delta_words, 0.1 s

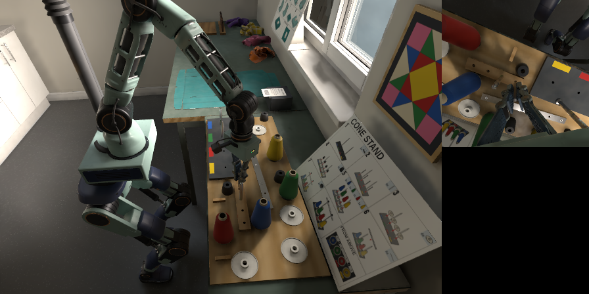R 43 639 547, -1 100 -1, -65 0 76, 9. Base. Camera 727, -2 67 74, 100 3 0

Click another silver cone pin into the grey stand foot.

R left 3 up 34 away 11 cw 1 close 9 B500500500
